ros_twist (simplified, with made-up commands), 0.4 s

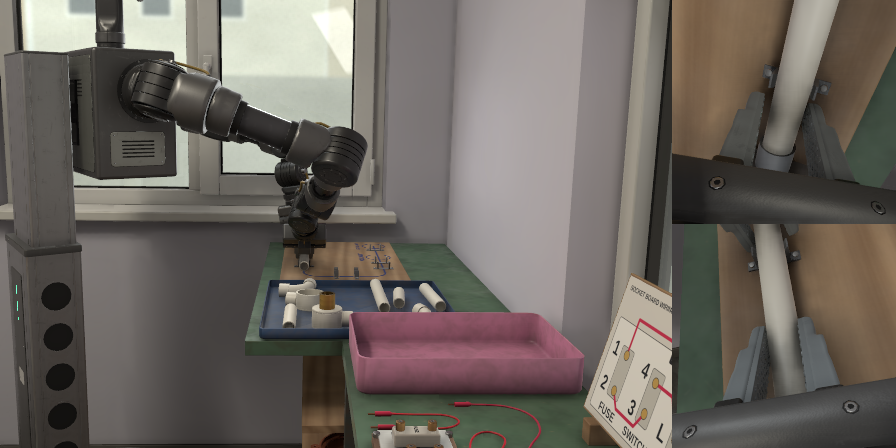R 536 -59 32, 41 65 -65, 85 -53 0, 23. L 596 36 33, 14 -13 -98, -83 53 -19, 32. Base. Camera -472 -1661 437, 56 81 -17, 82 -57 2

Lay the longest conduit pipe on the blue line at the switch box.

right_twist: {linear: {x: 0.002, y: 0.004, z: 0.000}, angular: {x: 0.01, y: 0.00, z: 0.00}}
right_gripper: {position: 0.036}
left_twist: {linear: {x: -0.006, y: -0.011, z: 0.000}, angular: {x: 0.00, y: 0.00, z: 0.00}}
left_gripper: {position: 0.000}
cmd_vel: {linear: {x: 0.000, y: 0.000}, angular: {z: -0.002}}
